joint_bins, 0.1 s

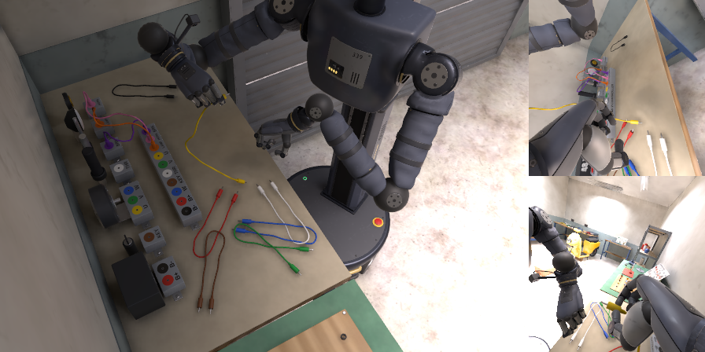R joints 48 40 -8 106 110 -98 -10, 435 -181 349, -23 43 -87, 34 88 34, 1, tips 18 34 106, 19 56 108, 6 45 62, -10 43 56, -22 42 51. L joints 37 11 -63 131 24 -92 -8, 362 -79 143, 43 5 -90, -13 99 -1, 15, tips 17 -25 106, 17 -68 107, 7 -43 74, -10 -40 66, -21 -39 59. Torso joints 757. Base. Camera 1027 409 1214, -45 -35 -82, -60 80 0

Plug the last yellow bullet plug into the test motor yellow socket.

128 128 128 128 128 128 128 0 128 128 128 128 128 128 128 128 128 128 128 128 128 128 128 130 129 130 119 141 140 115 40 128 128 128 128 128 128 128 128 128 128 128 128 128 128 128 128 128 128 128
